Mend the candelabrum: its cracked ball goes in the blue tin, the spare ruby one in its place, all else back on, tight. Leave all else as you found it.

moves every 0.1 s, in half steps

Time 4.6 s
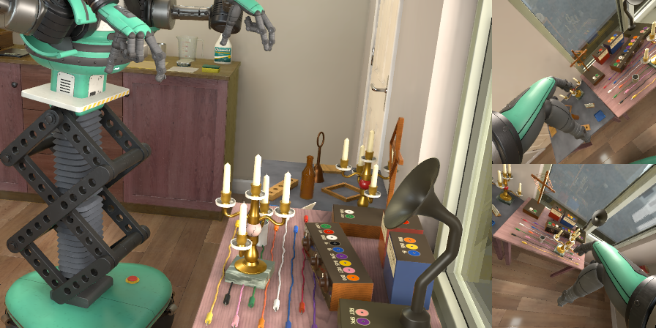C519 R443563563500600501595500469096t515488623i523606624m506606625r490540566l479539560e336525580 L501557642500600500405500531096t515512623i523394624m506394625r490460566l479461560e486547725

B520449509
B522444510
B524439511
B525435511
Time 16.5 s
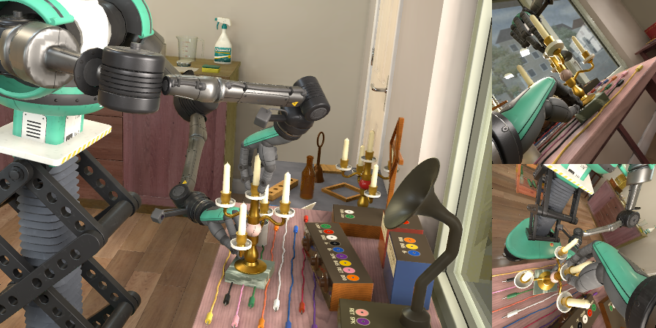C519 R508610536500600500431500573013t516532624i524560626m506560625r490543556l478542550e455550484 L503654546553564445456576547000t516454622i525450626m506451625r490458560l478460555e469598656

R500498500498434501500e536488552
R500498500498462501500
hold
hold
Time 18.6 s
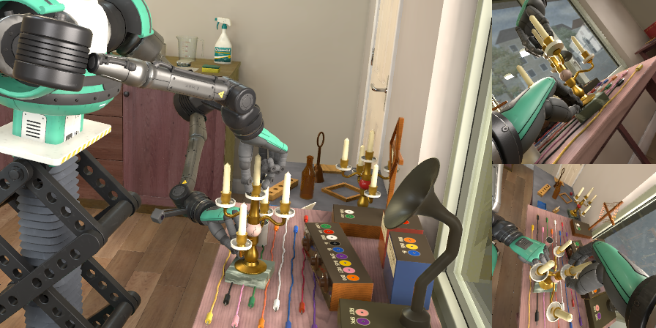C519 R507610535499600499568502574026t515526624i524567626m506567625r490539565l479539559e431538464 L503654546553565445456576547000t516454623i525450626m506451625r490458560l478460555e469597656

R501498502500572500500r500501501
R501498502500572500500
R501500502500580500500
R503500501499594498500
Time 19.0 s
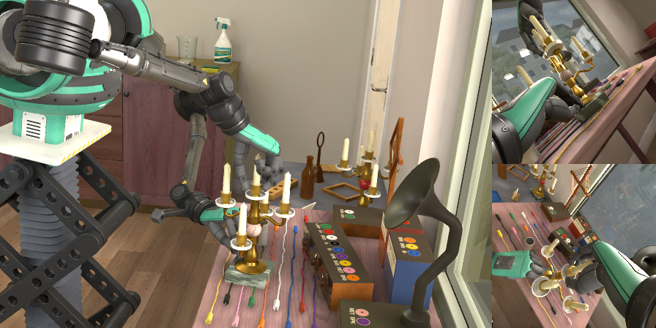C519 R507610536498600499595502530026t515526624i524567626m506567625r490540566l478539560e433534466 L503654546553565445456576547000t516454623i525450626m506451625r490458560l478460555e469597656

R503498501499604498500e557496538
R503500501499610498500
R503500501498614501500e581494568
R502502499498616501500
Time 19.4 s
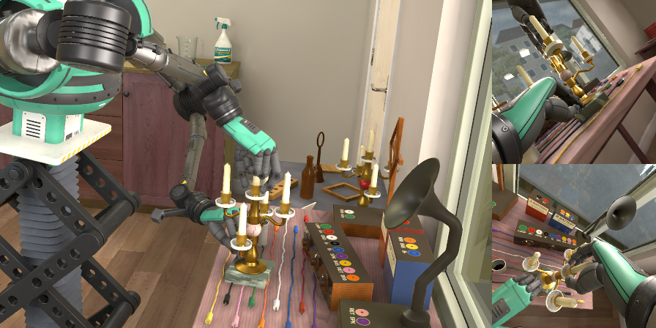C519 R507610536500600500590500456026t515526624i524567626m506567625r490540566l478539560e446534476 L503654546553565445456576547000t516454622i525450626m506451625r490458560l478460555e469597656

R500500500498606501500
R500500500498588501500e551510559
R498500501499560503500
R498500501499528503500
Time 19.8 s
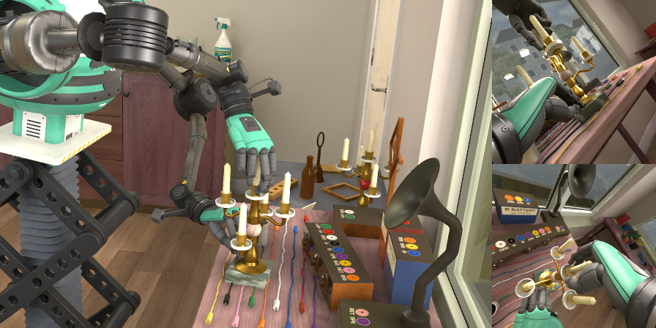C519 R508610536501600499550499414026t515526624i524567626m506567625r490540566l479539560e456536487 L503654546553565445456576547000t516454623i525450626m506452625r490458560l478460555e469597656

hold
hold
R501500497t500502500i500496499m500497500
R503500497500496500500t500504500i500493499m500495500
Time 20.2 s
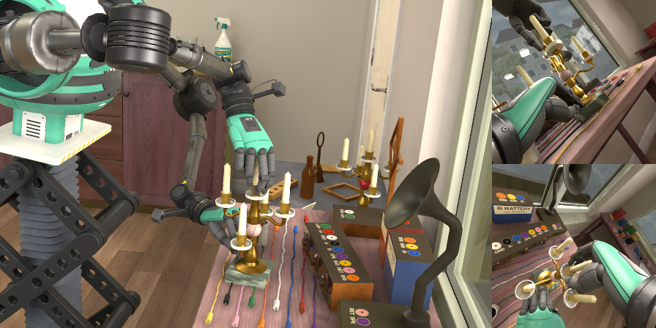C519 R508610536499600499545499411023t515527624i524565625m506565625r490540566l479539560e457536488 L503654546553565445456576547000t516454622i525450626m506451625r490458560l478460555e469597656

R501500497502494499500t500504500i500494500
R500500500502490499500t500504500i500496500m500495500
R500500500500470500500t500504500i500496500m500495500
R500500500500444500500t500504500i499500500m500500499
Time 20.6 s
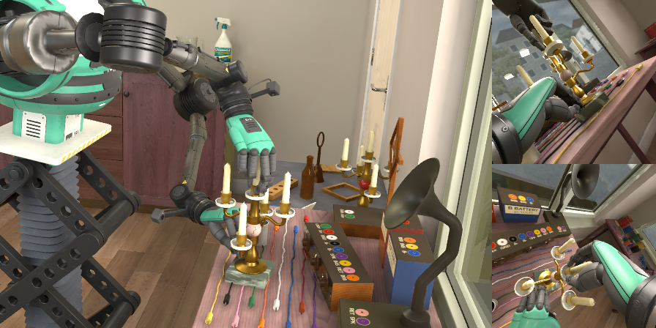C519 R508610535500600499558500419015t515531625i524560626m506561626r490540566l479539560e455536486 L503654546553565445456576547000t516454622i525450626m506451625r490458560l478460555e469597656

R500500500500416500500t500503499i499498499m500498499e450484443
R499500498500398500500t501508498i499496499m500496498r500500498l500500498
R499500498500390500500t501512496i499493498m500493498r500500497l501500497
R499500498502388499500t501513496m500493497e420500433
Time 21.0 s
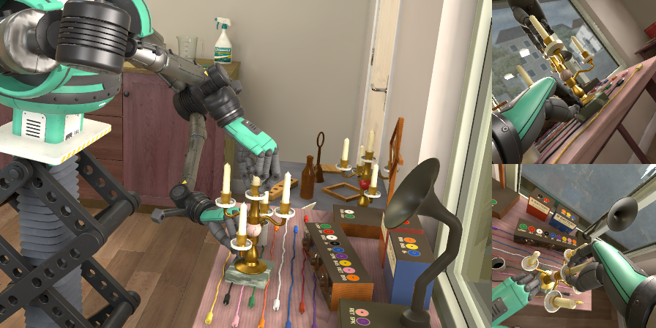C519 R508610535499600499597501477013t516532624i524560625m506561625r490540564l479539558e443534473 L503654546553565445456576547000t516454622i525450626m506451625r490458560l478460555e469597656

R499500498502394499500r500500497l501501497
R497500499502400499500r500500497e447492467
R500500500503410501500l500500498
R500500500503422501500r500500497l500500498
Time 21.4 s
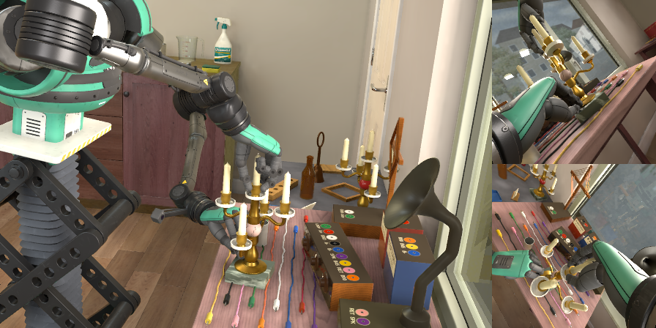C519 R507611535499600499590502544013t515532624i524560625m506561625r490540561l479540555e432533466 L503654546553565445456576547000t516454623i525450626m506452625r490458560l478460555e469597656

R500500500502430499500
R502500499502432499500r500501497l500501498e494536489
R502500499500428500500e501564489
R501500497500426500500r500501498l500501498
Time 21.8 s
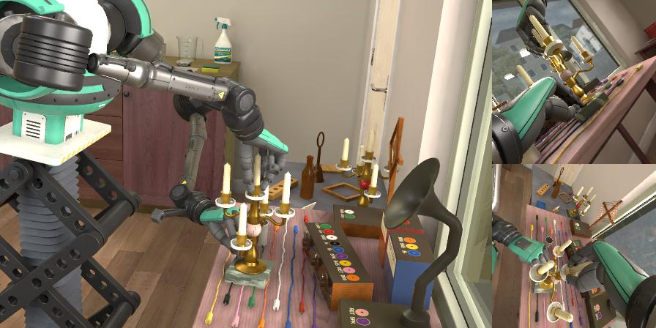C519 R508610535499600499558501581013t515532624i524560625m506560625r490541558l478541553e432539465 L503654546553565445456576547000t516454622i525449626m506452625r490458560l478460555e469598656

R501498497500418500500 L500502500
R501500497500404500500
R501500497502392499500t500512496m499494498r500501499l500501499
R502500499502386499500
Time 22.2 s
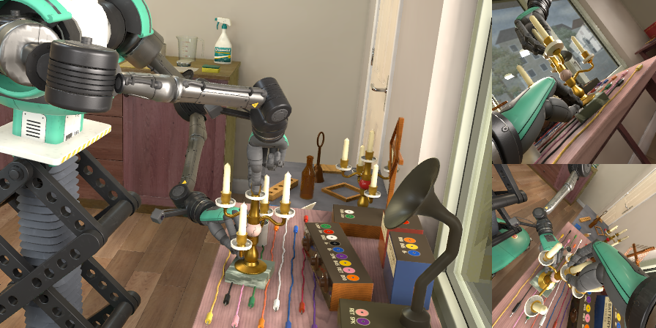C519 R508610535500600500494500600013t516533624i524560625m506561625r490542556l478542551e440547469 L503654546553565445456576547000t516454622i525449626m506452625r490458560l478460555e469597656

R502500499500384500500
R502500499498384501500r499502499e581506581
R503500501498392501500
R503498501498410501500
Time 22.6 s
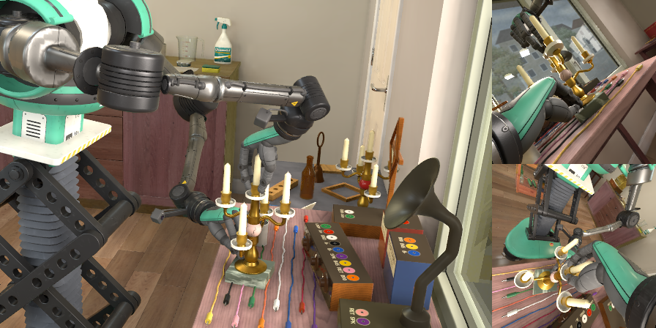C519 R508610535500600501426499567013t516533624i524560625m506560625r490543555l478542551e455550484 L503654546553565445456576547000t516454622i525449626m506452625r490458560l478460555e469597656

R500498500498434501500
R500498500498464501500e520492529
hold
Rt499510497m500496498
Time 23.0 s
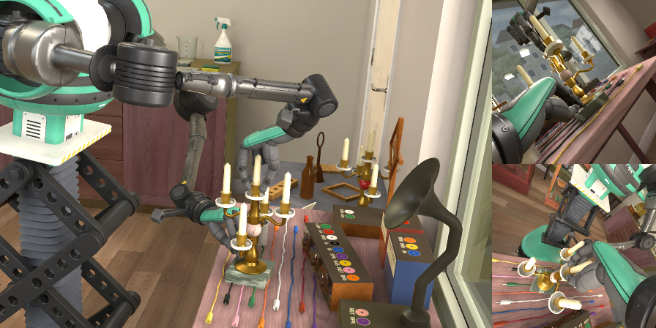C519 R508610535499600501413499549013t516532624i524560625m506560625r490543555l478542551e459550490 L503654546553565445456576547000t516454622i525449626m506452625r490458560l478460555e469597656

Rt498507498i499495499m501497499
Rt499504499i499497499m500498499
R502500499497502499500t500501500i500499500m500499500
R502500499497504499500t501500500i500501500m499500500
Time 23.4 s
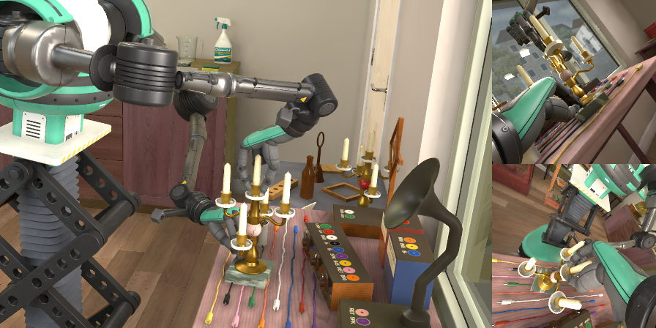C519 R508610535500600499413500549015t515531624i524561626m506561626r490543555l478542551e459549490 L503654546553565445456576547000t516454622i525449626m506452625r490458560l478460555e469597656

R502500499500506500500t501499500i500502500m500501500
R500500500500516500500t500498500i500502500m500502500
R499500498500538500500t500497500i500502500m500502500
R499500498500564500500t500497500i500503500m500504500
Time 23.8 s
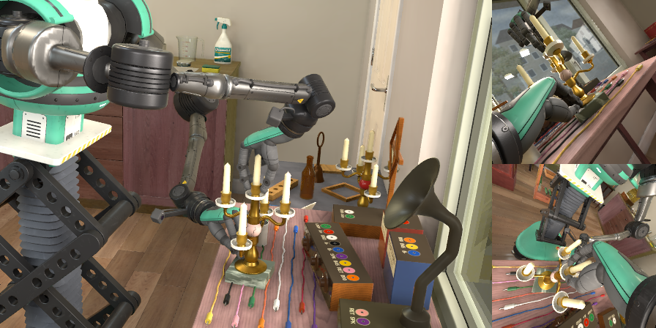C519 R508610536500600499420500560019t515530624i524563626m506563626r490543555l478542551e458550487 L503654546553565445456576547000t516454622i525449626m506452625r490458560l478460555e469598656

R499500498500590500500e447498433
R499500498500606500500i500502500
R497498499500614500500t500499500i500502500r500499502l500500503e423486424
R497500499502614499500r500498506l501498505
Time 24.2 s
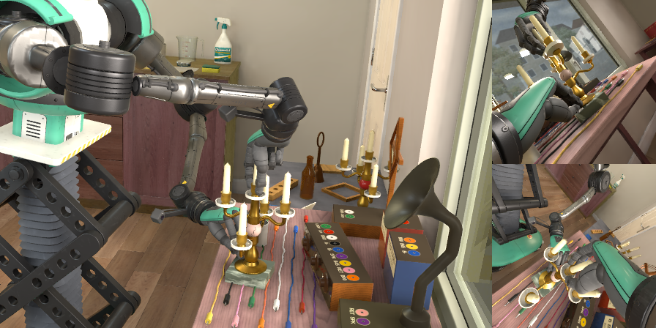C519 R508610535499600499488501599024t515528624i524567626m506566626r490543557l478542552e445549473 L503654546553565445456576547000t516454622i525449626m506452625r490458560l478460555e469597656

R498498501501610497500r500498504l501497506
R498500501502604499500r500498506l501499503e436466458
R499498503500592500500t500499500m501501499r500499505l500500502
R499500503500582500500l500500502e470458486
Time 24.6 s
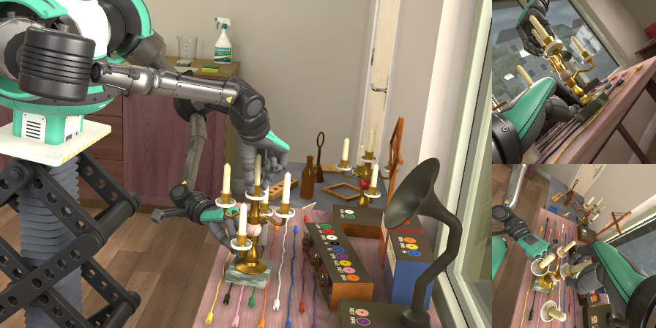C519 R508610535499600499555501583025t515527624i524567626m506567625r490540564l478540557e433543465 L503654546553565445456576547000t516454622i525449626m506452625r490458560l478460555e469598656

R499498503500576500500m500501500
R499500503500574500500r500500501e494464502
R499500503500574500500r500500501l501500501
R501500502500576500500
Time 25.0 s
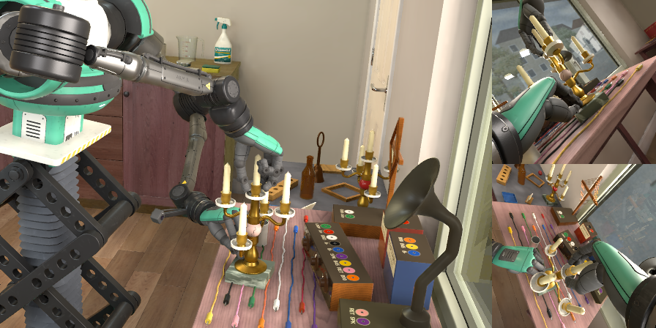C519 R507610535499600500590501545026t515526624i524567626m506568625r490540566l478540559e431536465 L503654546553565445456576547000t516454622i525449626m506452625r490458560l478460555e469598656

R503500501500588500500e526496515
R503498501500598500500l500499501
R503498503499606498500e565494544
R503500501497612499500
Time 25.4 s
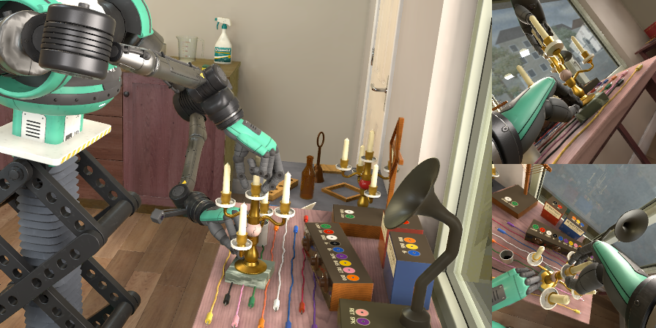C519 R507610536499600501599501486026t515526624i524567626m506568625r490540566l478539560e439536470 L503654546553565445456576547000t516454622i525449626m506452625r490458560l478460555e469597656

R503500501498614501500e582496570
R502500499499614503500
R500500500499600503500
R498502501499578503500
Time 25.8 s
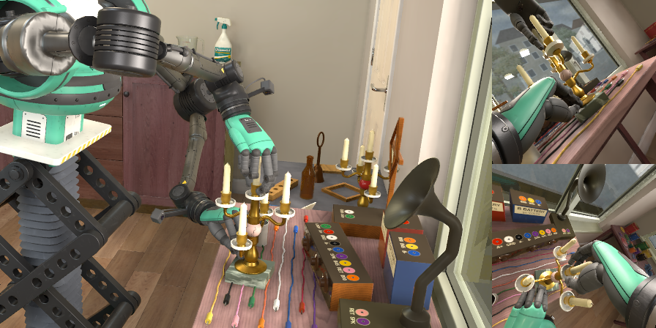C519 R508610536500600500556500417026t515526624i524567626m506568625r490540566l478539560e454537483 L503654546553565445456576547000t516454622i525449626m506452625r490458560l478460555e469597656

R500500500498546501500e525506532
R499500498498520501500
hold
hold
hold
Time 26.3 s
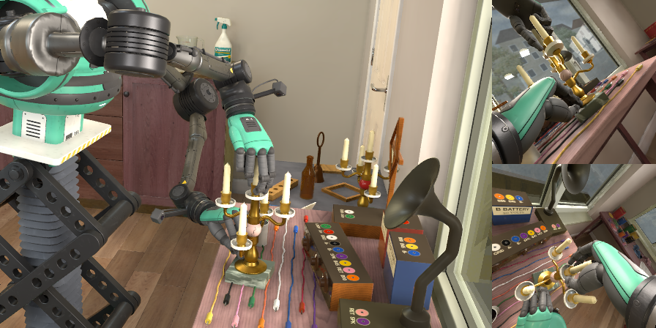C519 R508610535500600499543500410026t515526624i524567626m506568625r490540566l478539560e457538487 L503654546553565445456576547000t516454622i525449626m506452625r490458560l478460555e469597656

hold
hold
R503502501
hold
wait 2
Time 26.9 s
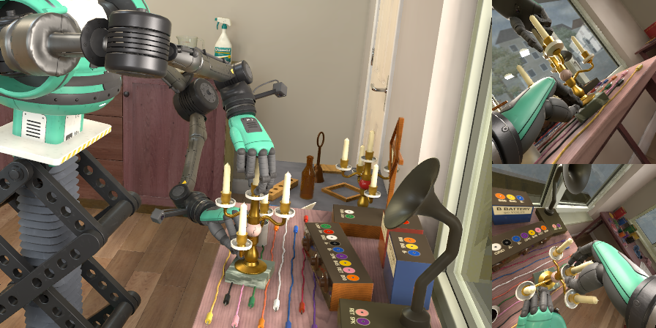C519 R508610536500600499544500410026t515526624i524567626m506568625r490540566l478539560e457538488 L503654546553565445456576547000t516454622i525449626m506452625r490458560l478460555e469597656

R497498499500498500500t500504500i500493499m500495500
R497498499500496500500
R497498499500494500500t500504500m500495500
R500500500500488500500t500503500i500496500m500495500
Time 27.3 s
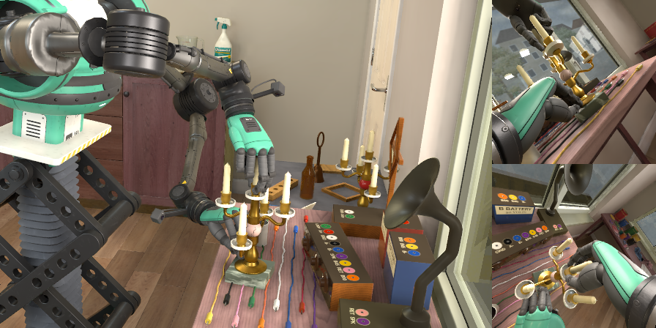C519 R508610536500600499547500412017t515530624i524561625m506562625r490540566l478539560e456538487 L503654546553565445456576547000t516454622i525449626m506452625r490458560l478460555e469597656

R500500500500468500500t500503500i499501500m500495500
R499500498500444500500t500499500i499500500m500499500
R497500499500416500500t500505498i499498499m500498498r500500499l501500499e451484446
R499500498502398499500t500509497i499494498m500496497r500500497l501500497
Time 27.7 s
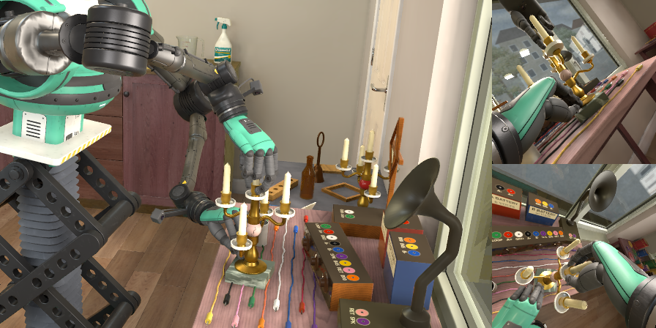C519 R507610535499600499581500442015t516531624i524561625m506561625r490540566l479539559e451536480 L503654546553565445456576547000t516454622i525449626m506452625r490458560l478460555e469597656

R499498498502390499500t500511497
R499498498502388499500t500511497i499494498m500495498r500500497l501500497e418502434
R499498498500394500500t500512496i499493498r500500497l501501497
R498498501500400500500e448486469
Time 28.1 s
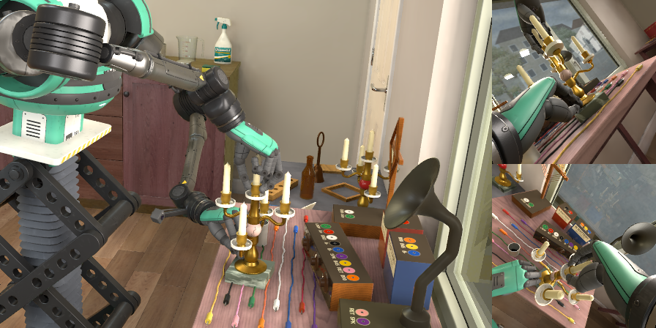C519 R507611535499600499599501514013t515533623i524561625m506561625r490540562l479539555e436536467 L503654546553565445456576547000t516454622i525449626m506452625r490458560l478460555e469597656

R498500501502410499500m500494498r500500497l500500498
R500498500504420501500t501510497r500501497l500500498
R500498500503428501500
R502498499502430499500e501528496
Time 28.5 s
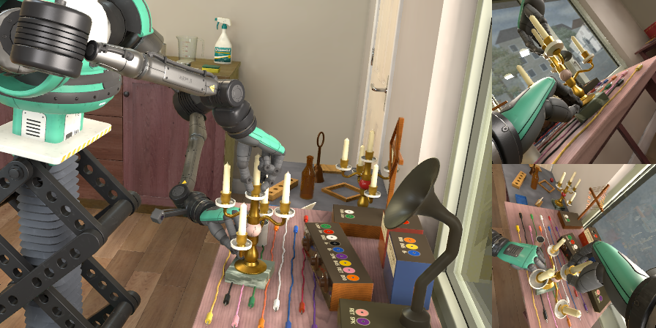C519 R507610535499600499576501565013t514533623i524561625m506561625r490541559l479540553e431534465 L503654546553565445456576547000t516454622i525449626m506452625r490458560l478460555e469597656

R502498499500426500500t502511497r500501498l500501498e507556496
R501498497500422500500e512566498
R501498497502414499500e530562514
R499500498502400499500r500501499l500501499
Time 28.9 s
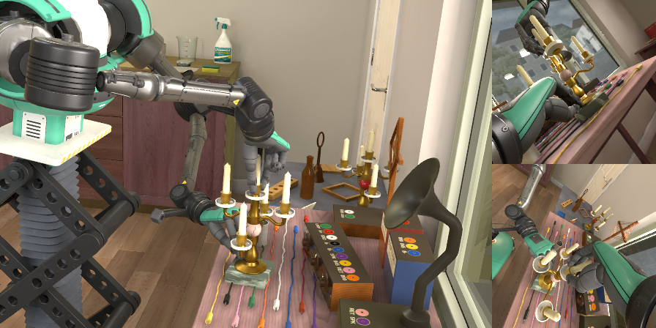C519 R508610535499600500528501596013t515533624i524561625m506560625r490541557l478541551e434546465 L503654546553565445456576547000t516454622i525449626m506452625r490458560l478460555e469598656

R499498498500390500500
R500500500500386500500
R502500499500386500500e580510571
R500498500500386500500
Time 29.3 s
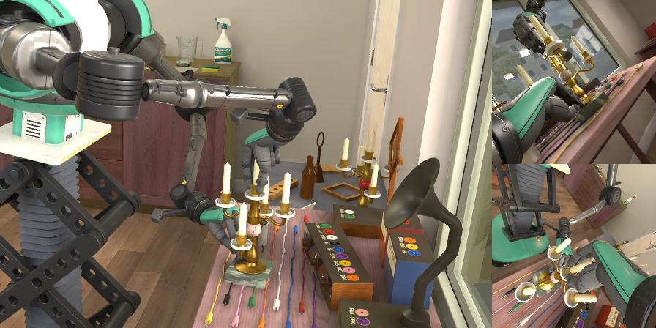C519 R508610535500600500451500587013t515533624i524561625m506561625r490542556l478541551e448552477 L503654546553565445456576547000t516454622i525449626m506452625r490458560l478460555e469597656

R500498500500396500500e567490577
R500498500500412500500
R499498498498440501500
R499498498498472501500
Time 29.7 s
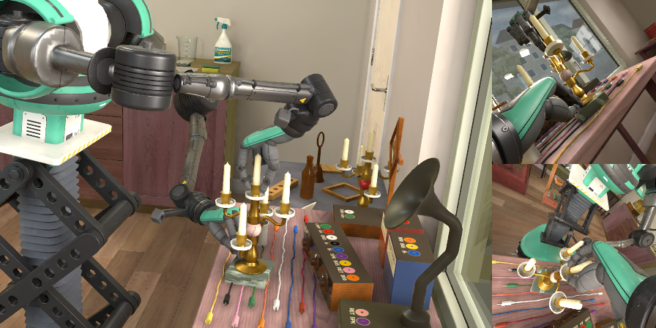C519 R508610535499600500413499549013t515532624i524560625m506560625r490542556l478541551e459551489 L503654546553565445456576547000t516454622i525449626m506452625r490458560l478460555e469597656

hold
hold
R499498498499502498500t501509497i499495498m500496498r500501500
R499498498499504498500t500503499i500498499m500499499
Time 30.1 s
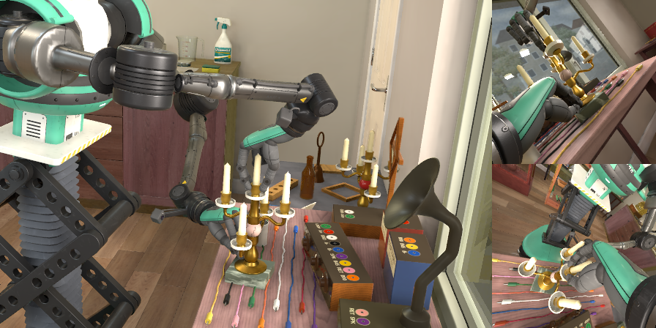C519 R508610535500600500413500549014t515532624i524561625m506561625r490543556l478541551e459551490 L503654546553565445456576547000t516454622i525449626m506452625r490458560l478460555e469597656

R499498498500506500500t500499500i500501500m500501500r500499500
R500498500500510500500t500499500i500501500m500501500r500499500
R500500500500532500500t500498500i500502500m500501500e487496479
R499500498500556500500t500498500i500503500m500502500
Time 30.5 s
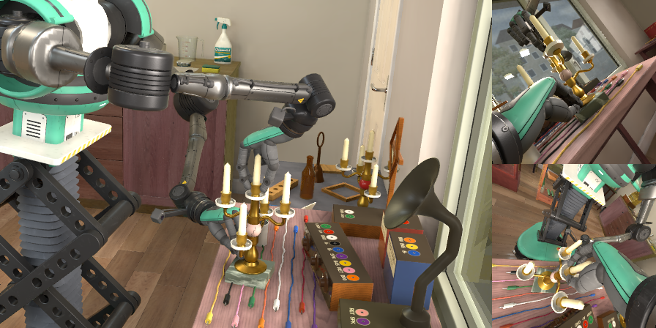C519 R508610535500600499422500562018t515530624i524563625m506563625r490542556l478541551e458550488 L503654546553565445456576547000t516454622i525449626m506452625r490458560l478460555e469597656

R499500496500584500500t500497500i500503500m500503500
R497500499500602500500e436496426
R497500499500612500500i500502500m500502500
R498498501500614500500m500502500r500499502l500499501e420484429
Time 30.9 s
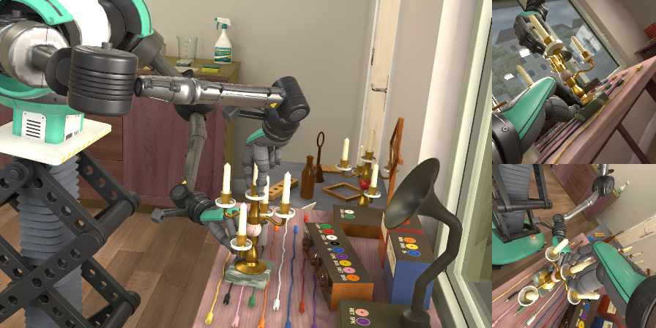C519 R508610535499600499482501598023t514528624i524566625m506566625r490542556l478541551e446549474 L503654546553565445456576547000t516454622i525449626m506452625r490458560l478460555e469597656

R498500501502614499500r500497503l500499503
R500498500501610497500i500501500r500499506l501497504e430468453
R500498500501598497500t501499501l501499506
R499498503502584499500r500500503l500500504e468456485
